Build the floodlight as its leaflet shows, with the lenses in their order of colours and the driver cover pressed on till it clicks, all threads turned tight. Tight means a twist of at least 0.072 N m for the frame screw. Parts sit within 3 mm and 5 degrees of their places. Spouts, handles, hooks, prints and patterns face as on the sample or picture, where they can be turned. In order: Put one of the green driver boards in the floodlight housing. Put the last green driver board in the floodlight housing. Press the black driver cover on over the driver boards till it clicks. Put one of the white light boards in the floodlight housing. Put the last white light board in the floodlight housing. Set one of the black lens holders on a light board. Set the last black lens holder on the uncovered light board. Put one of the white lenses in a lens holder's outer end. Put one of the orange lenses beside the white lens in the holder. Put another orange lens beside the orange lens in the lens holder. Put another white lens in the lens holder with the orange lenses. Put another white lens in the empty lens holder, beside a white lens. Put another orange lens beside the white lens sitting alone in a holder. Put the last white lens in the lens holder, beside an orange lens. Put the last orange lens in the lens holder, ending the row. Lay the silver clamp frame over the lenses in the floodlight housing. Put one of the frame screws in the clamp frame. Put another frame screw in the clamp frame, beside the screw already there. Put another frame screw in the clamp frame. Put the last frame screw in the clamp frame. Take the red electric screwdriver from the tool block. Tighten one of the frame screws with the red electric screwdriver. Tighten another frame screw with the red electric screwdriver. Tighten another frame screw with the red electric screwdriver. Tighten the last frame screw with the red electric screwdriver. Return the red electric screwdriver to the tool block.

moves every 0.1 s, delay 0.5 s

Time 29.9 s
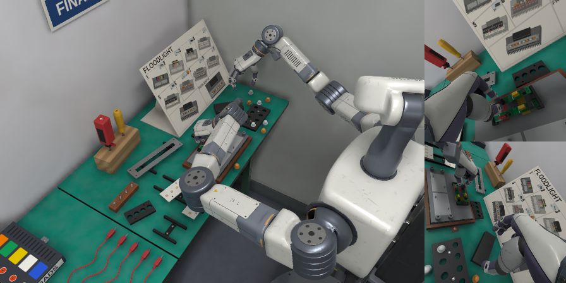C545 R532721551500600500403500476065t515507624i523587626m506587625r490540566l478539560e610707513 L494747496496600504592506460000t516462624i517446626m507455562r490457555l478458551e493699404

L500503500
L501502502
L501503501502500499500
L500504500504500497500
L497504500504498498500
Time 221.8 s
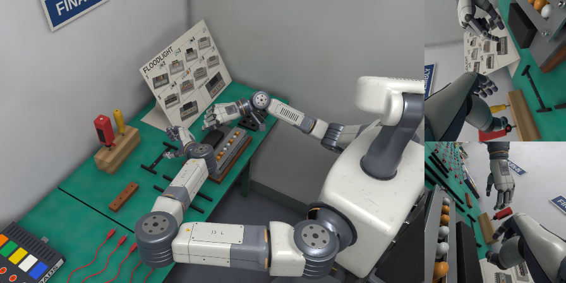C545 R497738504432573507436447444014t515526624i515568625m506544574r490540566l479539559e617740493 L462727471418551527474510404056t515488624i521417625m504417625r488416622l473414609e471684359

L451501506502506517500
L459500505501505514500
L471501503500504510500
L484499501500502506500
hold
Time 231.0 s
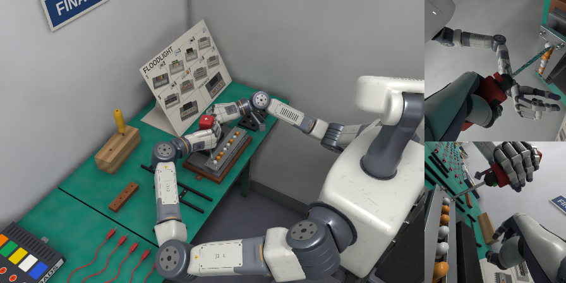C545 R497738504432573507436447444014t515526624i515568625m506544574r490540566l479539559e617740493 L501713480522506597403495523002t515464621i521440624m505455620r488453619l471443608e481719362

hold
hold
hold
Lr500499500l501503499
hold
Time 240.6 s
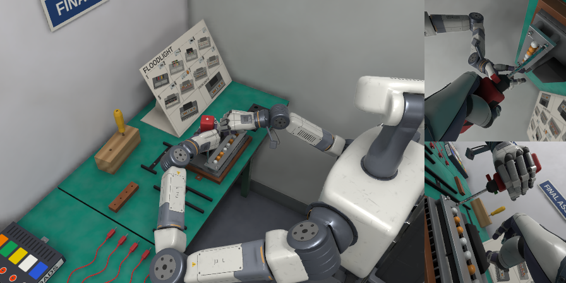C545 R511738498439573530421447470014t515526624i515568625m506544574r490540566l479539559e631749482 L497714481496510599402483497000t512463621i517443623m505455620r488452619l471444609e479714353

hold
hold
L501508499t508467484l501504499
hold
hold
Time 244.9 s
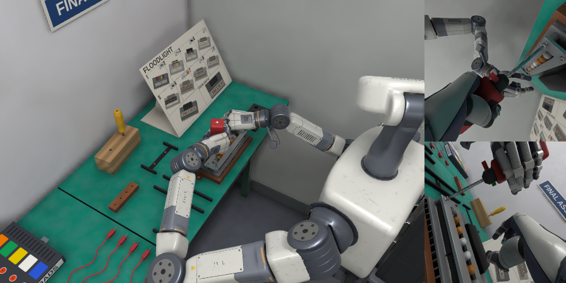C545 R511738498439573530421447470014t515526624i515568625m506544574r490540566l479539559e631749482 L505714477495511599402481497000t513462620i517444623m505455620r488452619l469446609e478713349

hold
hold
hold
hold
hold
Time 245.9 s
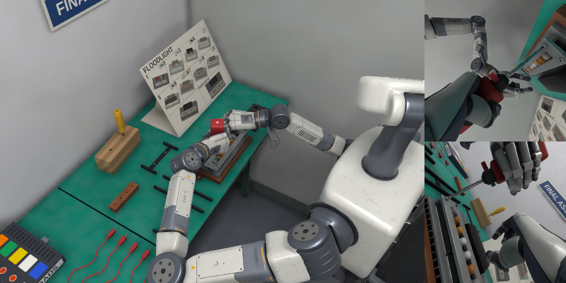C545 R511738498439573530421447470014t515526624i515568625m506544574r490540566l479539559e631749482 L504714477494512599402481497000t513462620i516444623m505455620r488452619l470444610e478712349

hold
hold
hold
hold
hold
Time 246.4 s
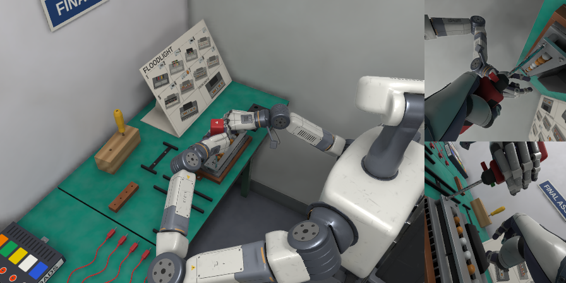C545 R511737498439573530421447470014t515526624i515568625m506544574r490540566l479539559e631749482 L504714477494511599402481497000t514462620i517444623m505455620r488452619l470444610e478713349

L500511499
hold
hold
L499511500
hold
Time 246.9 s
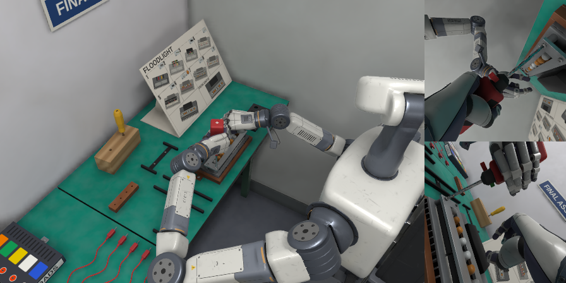C545 R511738498439573530421447470014t515526624i515568625m506544574r490540566l479539559e631749482 L504715477495512599402481497000t514462620i517444623m505455620r488452619l470445610e478713349

L499511500
hold
hold
R505499511 L499506500500499501500
R511497522 L498500500501495500500
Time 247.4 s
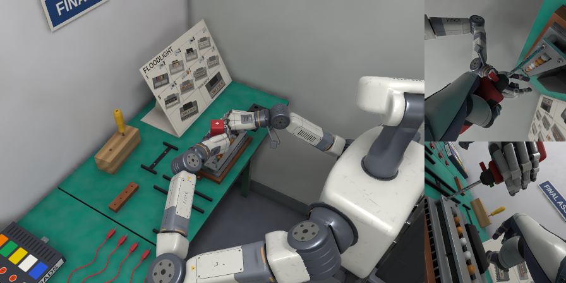C545 R511737498439573530421447470014t515526624i515568625m506544574r490540566l479539559e631749482 L504715477493511599402481496000t514462620i517444623m505455620r488452619l470445610e478713349

R519497536 L498493500501496500500
R524498542 L500486501
R528499546e529478520 L507484509
R529500547e527479516 L515489520
R528502547 L522494534500502500500t504470485l501503499
R527503547 L525497542500502500500
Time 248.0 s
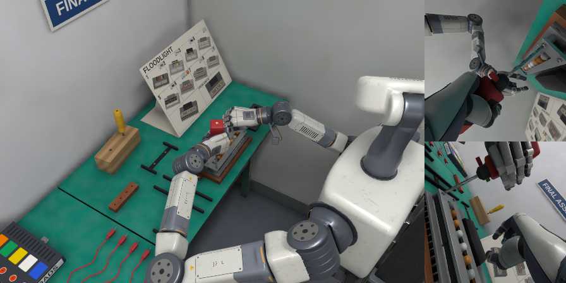C545 R515737506439574530421447470014t515526624i515568625m506544574r490540566l479539559e636746487 L503714477488511599402482490000t515461620i517444623m505455620r488452619l471445610e477711348

R527503547 L528498546500502500500
R527502545 L529498546500502500500
R522502536 L529499546500502500500
R517502527 L529499546500502500500
R509502514 L528501545499502500500
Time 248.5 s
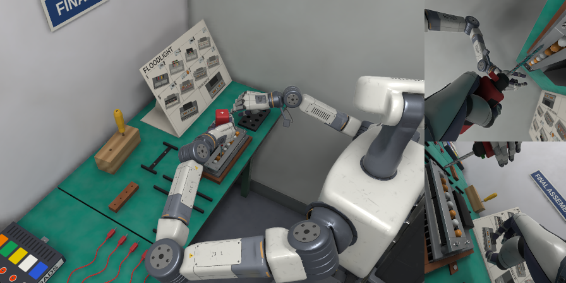C545 R527737527439573530421447470014t515526624i515568625m506544574r490540566l479539559e647737494 L509710486490510599402481492000t515461620i517444623m505455620r488452619l471445610e476708356

L527501543499502500500
R500500499 L523503536
L517503526500501500500
L509502513
hold
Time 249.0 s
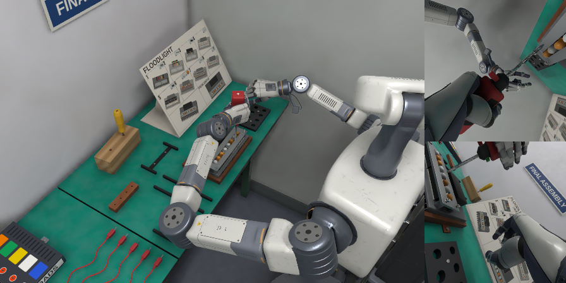C545 R537738545439573530421447470014t515526624i515568625m506544574r490540566l479539559e651732497 L523709510493510599402481495000t516461620i517444623m505455620r488452619l471445609e482707381

hold
hold
R500500500 L500500500
L500501501
L501504501
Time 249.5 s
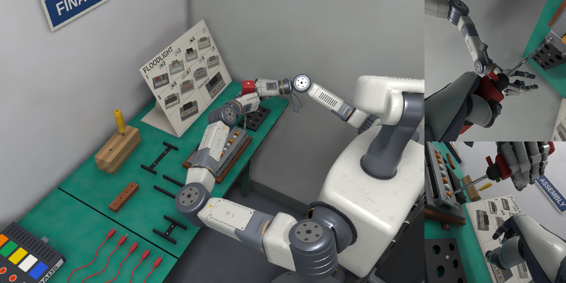C545 R538738546439573530421447470014t515526624i515568625m506544574r490540566l479539559e652732497 L532711524495510599402481497000t516461620i517444623m505455620r488452619l471445609e491707397

L501506501500500499500
L501508500
L500509500
L500511499
L500513500
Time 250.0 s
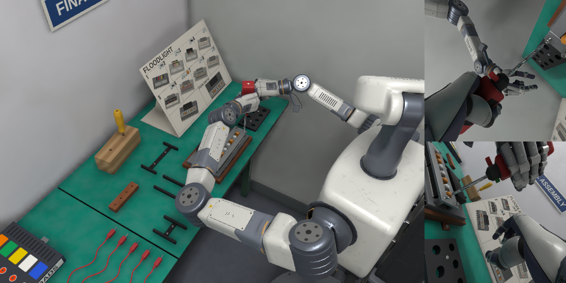C545 R538738546439573530421447470014t515526624i515568625m506544574r490540566l479539559e651732497 L532711524495510599402481497000t516461620i517444623m505455620r488452619l471445609e491708397

hold
L499513501
hold
hold
hold
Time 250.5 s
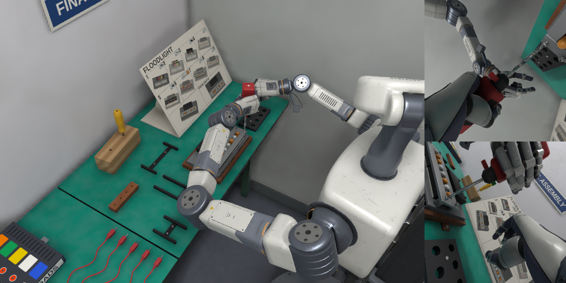C545 R538737545439573530421447470014t515526624i515568625m506544574r490540566l479539559e651732497 L532713524495509599402482497000t515461620i517445623m505455620r488452619l471445609e492710397

hold
hold
hold
hold
L500512500
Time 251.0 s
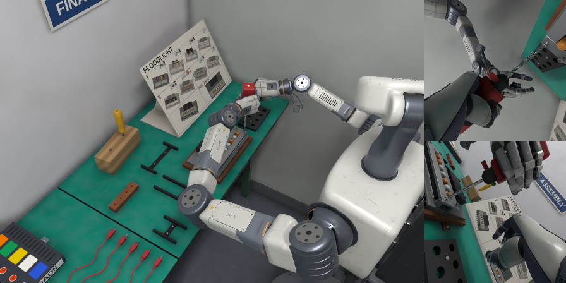C545 R538738545439573530421447470014t515526624i515568625m506544574r490540566l479539559e651732497 L532714524495511599402482497000t514461620i517445623m505455620r488452619l470445609e492710398

hold
hold
hold
hold
hold
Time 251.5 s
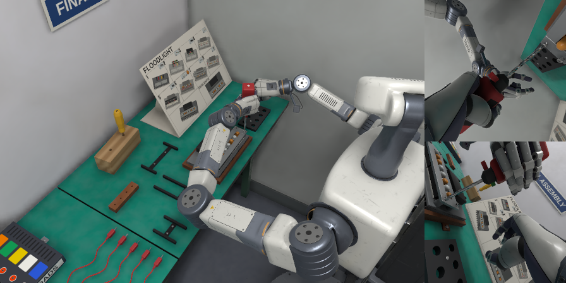C545 R538738545439573530421447470014t515526624i515568625m506544574r490540566l479539559e651732497 L532714524495511599402482497000t514461620i517445623m505455620r488452619l470445609e493710398

hold
L499511499
hold
hold
L500511500
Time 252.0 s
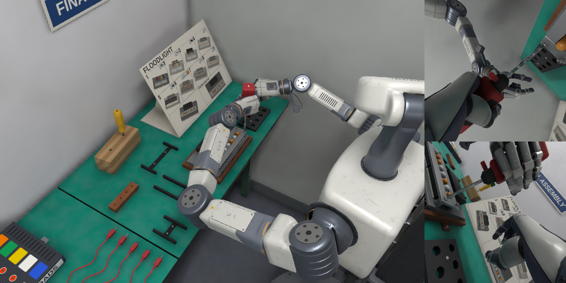C545 R538738545439573530421447470014t515526624i515568625m506544574r490540566l479539559e651732497 L532714524495511599402482497000t514461620i517445623m505455620r488452619l470445609e493710398

hold
hold
hold
hold
L499510500
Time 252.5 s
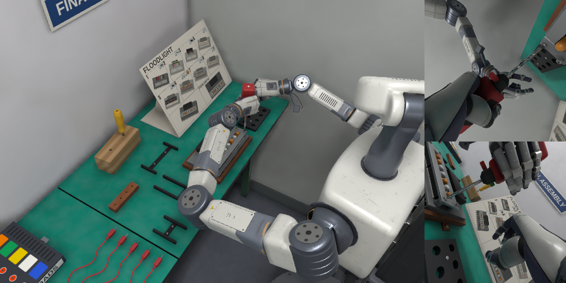C545 R538738545439573530421447470014t515526624i515568625m506544574r490540566l479539559e651732497 L532714524495510599402482497000t514461620i517445623m505455620r488452619l470445609e493710398

hold
hold
hold
L498505501500497500500
L498499500500494500500
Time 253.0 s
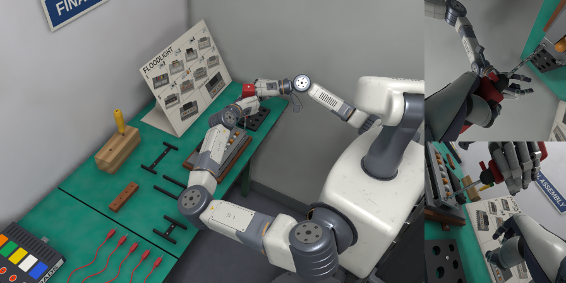C545 R538738545439573530421447470014t515526624i515568625m506544574r490540566l479539559e651732497 L532715524495510599402482497000t514461620i517445623m505455620r488452619l470445609e493710398

L498492500
L499485500
L493485503501502500500
L486491508501504501500
L482499511500505500500
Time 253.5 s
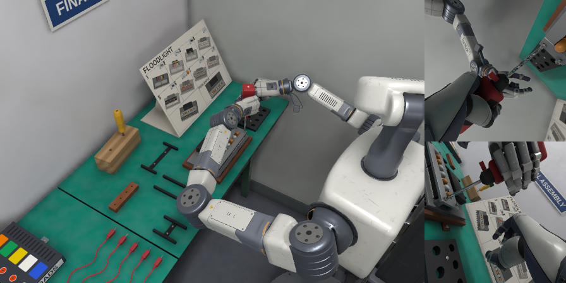C545 R538738545439573530421447470014t515526624i515568625m506544574r490540566l479539559e651732497 L532715524491511599402482493000t515461620i517445623m505455620r488452619l470445609e492709397

L483501511500505500500
L490500506
hold
hold
hold
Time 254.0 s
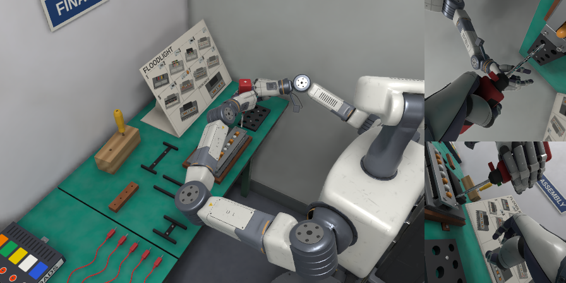C545 R538738546439573530421447470014t515526624i515568625m506544574r490540566l479539559e651732497 L528710526492509599402481494000t516461620i517445623m505455620r488452619l471445609e491706398

hold
L500504500
L501507499
L501508499
L500508500
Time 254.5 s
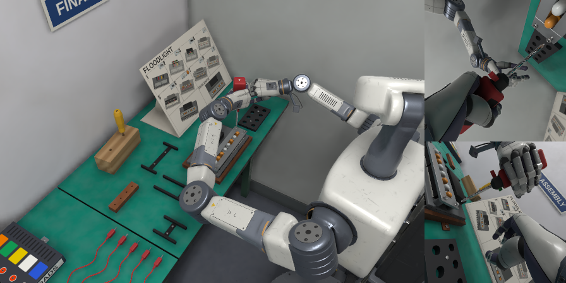C545 R538738546439573530421447470014t515526624i515568625m506544574r490540566l479539559e651732497 L524710528495509599402481497000t516461620i517445623m505455620r488452619l471445609e494709400

L500510500
L500513499
L500514499
hold
hold
L499514501
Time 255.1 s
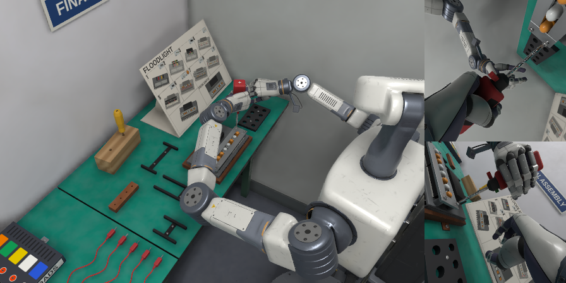C545 R538738546439573530421447470014t515526624i515568625m506544574r490540566l479539559e651732497 L524713528495509599402482497000t516461620i517445623m505455620r488452619l471445609e495711400

hold
hold
hold
hold
hold
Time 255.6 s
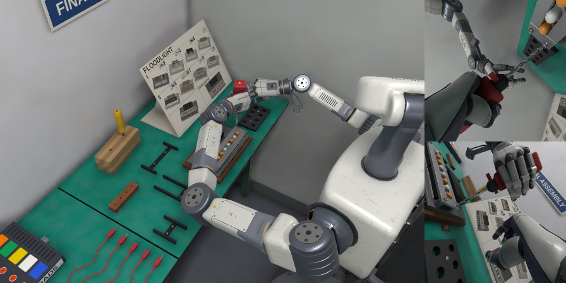C545 R538737545439573530421447470014t515526624i515568625m506544574r490540566l479539559e651732497 L525714528495510599402482497000t514461620i517445622m505455620r488452619l470445609e495711400

hold
hold
hold
hold
hold
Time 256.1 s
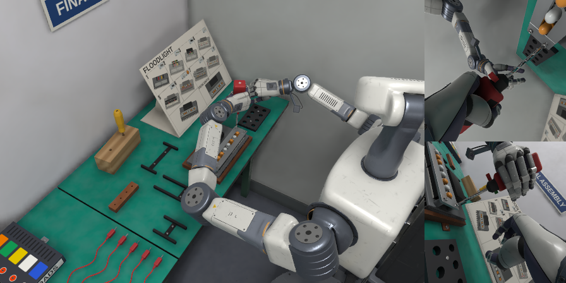C545 R538738545439573530421447470014t515526624i515568625m506544574r490540566l479539559e651732497 L525714528495510599402482497000t514461620i517445622m505455620r488452619l470445609e495710401

hold
hold
L500512500
hold
hold
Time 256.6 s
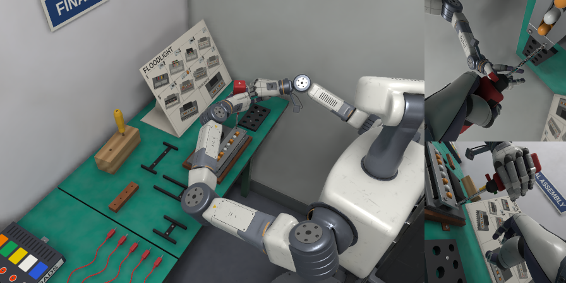C545 R538738545439573530421447470014t515526624i515568625m506544574r490540566l479539559e651732497 L525714528495510599402482497000t514461620i517445622m505455620r488452619l470445609e495711400

hold
hold
hold
L499511499
hold
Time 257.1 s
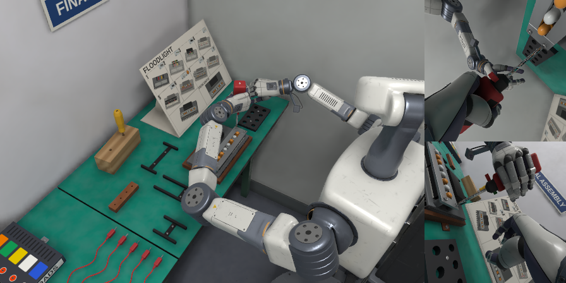C545 R538737545439573530421447470014t515526624i515568625m506544574r490540566l479539559e651732497 L525714528495510599402482497000t514461620i517445622m505455620r488452619l470445609e495711400

hold
hold
L499511500
hold
hold
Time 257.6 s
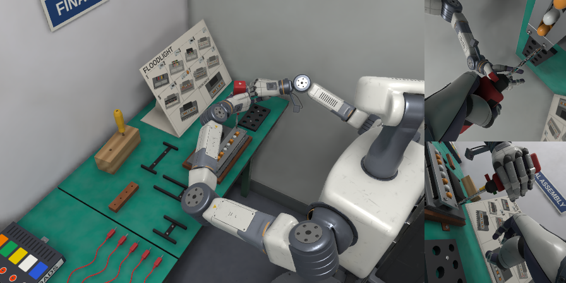C545 R538737545439573530421447470014t515526624i515568625m506544574r490540566l479539559e651732497 L525715528495510599402481497000t514461620i517445622m505455620r488452619l470445609e495711400

L501511500
hold
L500508500500500501500
L499503500500496501500
L499497500500495500500
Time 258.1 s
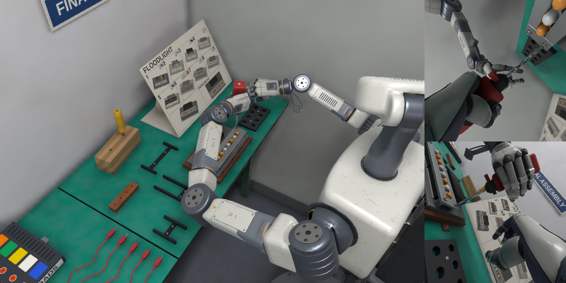C545 R538737545439573530421447470014t515526624i515568625m506544574r490540566l479539559e651732497 L524715528494510599402482496000t515461620i517445622m505455620r488452619l470446609e495711400

L499489499
L494484497501498500500
L483484493501496500500
L469491489500493500500
L457494487500490500500
L451495485500489500500
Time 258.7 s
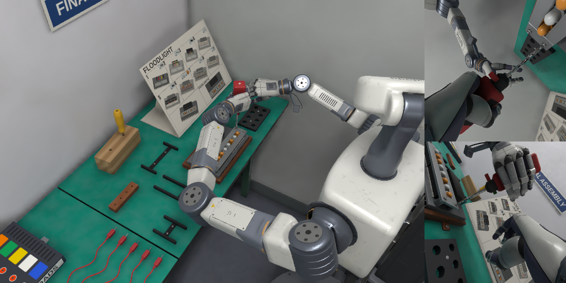C545 R538738546439573530421447470014t515526624i515568625m506544574r490540566l479539559e651732497 L524715528489510599402481491000t515461620i517445623m505455620r488452619l471445609e493709399

L448495484500488500500
L449495483499488500500
L449496484499488500500
L449496485499488500500
L448498485500488500500
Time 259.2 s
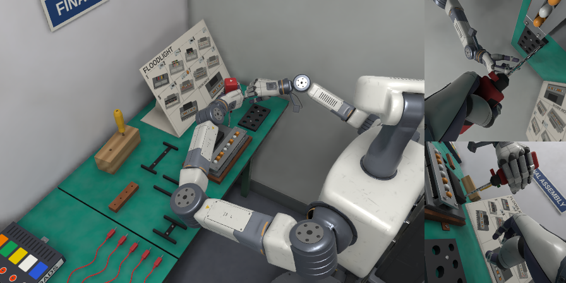C545 R538738546439573530421447470014t515526624i515568625m506544574r490540566l479539559e651732497 L513709525480509598403482482000t516461620i517445622m505455620r488452619l471445609e487704394

L448497484500488500500
L448498484499487500500
L447496484499487500500
L448497485500488500500
L448499484500488500500
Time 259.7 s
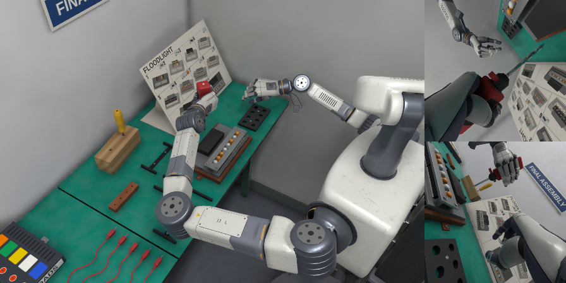C545 R538738546439573530421447470014t515526624i515568625m506544574r490540566l479539559e651732497 L486707516460510591409482463000t516461620i517445622m505455620r488452619l471445609e479698383

L449498485500488500500
L448498485499488500500
L448499485499488500500
L447499485500487500500
L448499485500488500500
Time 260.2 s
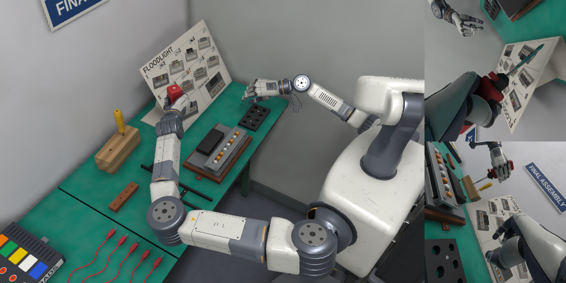C545 R538738546439573530421447470014t515526624i515568625m506544574r490540566l479539559e651732497 L460706508442509581419482444000t516461620i517445622m505455620r488452619l471445609e475693375

L447499485500488500500
L447501485499488499500
L448501485500488500500
L449502485500488500500
L454504487500489500500
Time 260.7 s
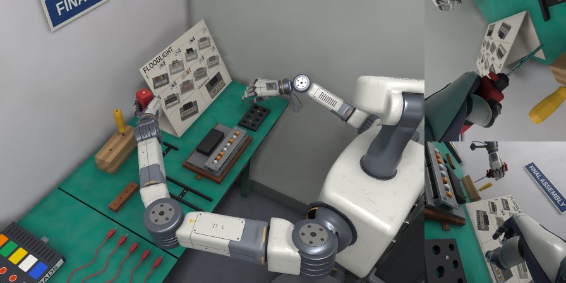C545 R538738546439573530421447470014t515526624i515568625m506544574r490540566l479539559e651732497 L433706500427509567432481429000t516461620i517445622m505455620r488452619l471445609e474690372

L464505490500491500500
L478506494500494500500
L490503498
Lt502470486
hold
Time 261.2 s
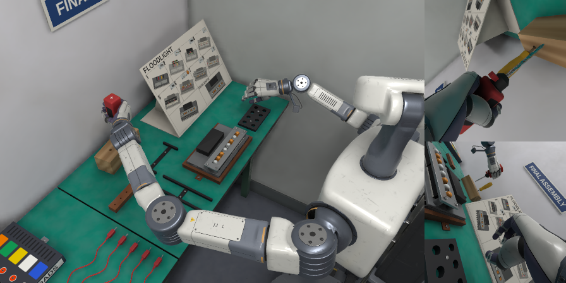C545 R538738546439573530421447470014t515526624i515568625m506544574r490540566l479539559e651732497 L407706491414509551448481417000t516461620i517445622m505455620r488452619l471445609e476692376

hold
hold
hold
hold
L500498499500500499500
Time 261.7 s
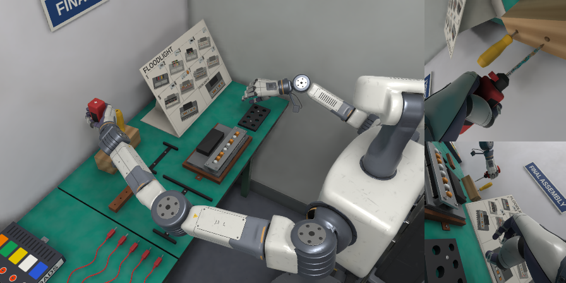C545 R538738546439573530421447470014t515526624i515568625m506544574r490540566l479539559e651732497 L396708488410509543456482412000t516461620i517445622m505455620r488452619l471445609e478694382

hold
hold
L501500500
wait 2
L501502500t502470485l500502500
L502505501499500500500
L502507501
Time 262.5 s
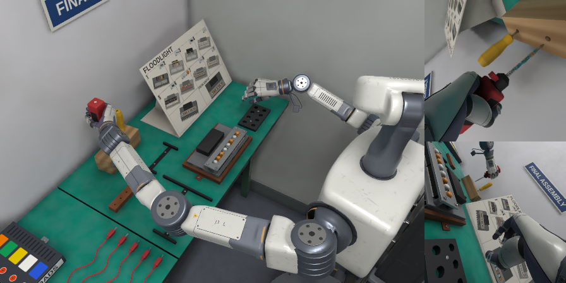C545 R538738546439573530421447470014t515526624i515568625m506544574r490540566l479539559e651732497 L396708488410509543456482412000t516461620i517445622m505455620r488452619l471445609e478694382

L502507501
L501508500
L500507500500500499500
L500505500
hold
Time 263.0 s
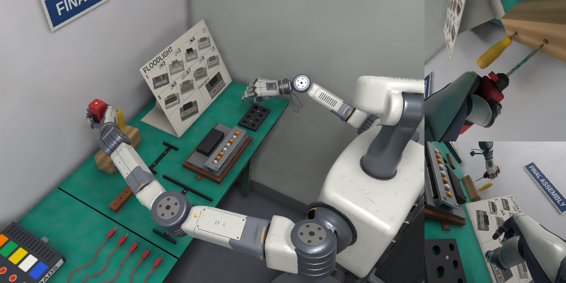C545 R538738546439573530421447470014t515526624i515568625m506544574r490540566l479539559e651732497 L397709488410509543456481412000t515461620i517445622m505455620r488452619l470445610e478695382

hold
hold
L500509500l502502499
L500520500
L500528500
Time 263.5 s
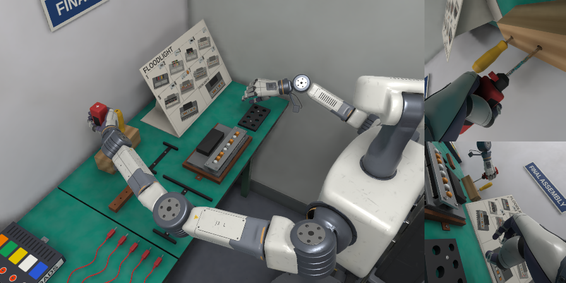C545 R538738546439573530421447470014t515526624i515568625m506544574r490540566l479539559e651732497 L397713488410509543456481412000t515461620i517445622m505455620r488452619l470445610e479697382

L500527500
L500522500
L501515500
L500506500
L500502500
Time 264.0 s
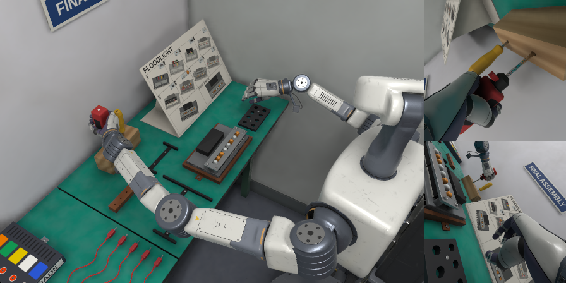C545 R538738546439573530421447470014t515526624i515568625m506544574r490540566l479539559e651732497 L397718488410510543456481412000t515461620i517445622m505455620r488452619l471445610e480700384

hold
hold
Ll500503499
L500500500500500500500t500484494i502510497l500501500
Lt500499500i500501500m500501500l500499500
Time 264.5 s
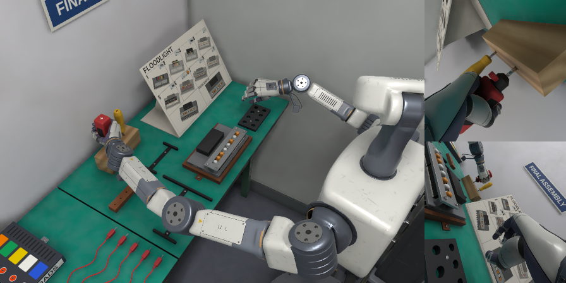C545 R538738546439573530421447470014t515526624i515568625m506544574r490540566l479539559e651732497 L397726488410509543456481412000t515461620i517445622m505455620r488452619l471445609e484706387

Lt500502500i499498500m500498500r500498500l500498500
Lt500503500i499496500m500495500r500495500l500497500
L500499499t500510501i499488501m500480504r500482501l501483500
L501499499t500527503i501473502m500470505r499471503l502474500
L501500499t500534502m500473504r500474503l500475500
L501501499t500520502i503485501m500478502l500484499
